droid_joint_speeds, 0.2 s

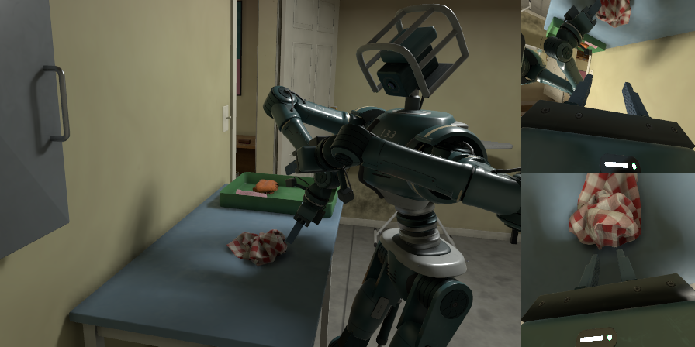R joints 111 2 -121 124 -103 77 -30, 337 -43 71, 39 -23 -89, -48 -88 2, 31. L joints 101 83 -85 121 -35 54 -52, 380 178 326, 16 -89 -43, 98 17 1, 55. Torso joints 460. Base. Camera 658 1111 561, -19 -95 -25, -98 19 2

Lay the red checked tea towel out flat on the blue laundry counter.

[-0.08, -0.58, -0.12, -0.28, -0.10, 0.41, 0.51, 0.72, 0.00, 0.00, 0.00, 0.00, 0.00, 0.00, 0.00, 0.50, 0.000, 0.000, 0.000, 0.00]
